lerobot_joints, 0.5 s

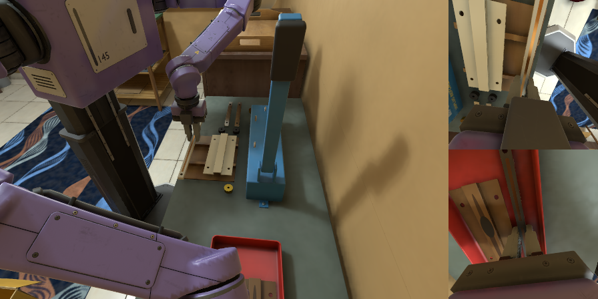R joints 94 48 51 74 -58 -66 -68, 559 -373 17, 0 0 -100, -96 -28 0, 15. L joints 91 23 62 127 -84 -80 57, 282 36 55, 0 0 -100, -96 -29 0, 15. Torso joints 772. Base. Camera 624 -451 524, -32 67 -67, 91 40 -4
{"right_j1.pos": 94.1, "right_j2.pos": 47.7, "right_j3.pos": 50.8, "right_j4.pos": 73.7, "right_j5.pos": -57.5, "right_j6.pos": -66.1, "right_j7.pos": -67.6, "right_grip.pos": 16, "left_j1.pos": 91.5, "left_j2.pos": 22.9, "left_j3.pos": 61.6, "left_j4.pos": 127.5, "left_j5.pos": -84.0, "left_j6.pos": -79.8, "left_j7.pos": 57.0, "left_grip.pos": 16, "t1.pos": 771.8, "forward.pos": 0.0, "left.pos": 0.0, "turn_left.pos": 0.0}

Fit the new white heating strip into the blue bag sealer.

{"right_j1.pos": 94.2, "right_j2.pos": 47.8, "right_j3.pos": 50.8, "right_j4.pos": 73.8, "right_j5.pos": -57.5, "right_j6.pos": -66.2, "right_j7.pos": -67.6, "right_grip.pos": 32, "left_j1.pos": 98.2, "left_j2.pos": 34.3, "left_j3.pos": 65.5, "left_j4.pos": 122.7, "left_j5.pos": -71.4, "left_j6.pos": -82.6, "left_j7.pos": 38.4, "left_grip.pos": 0, "t1.pos": 772.5, "forward.pos": 0.0, "left.pos": 0.0, "turn_left.pos": 0.0}
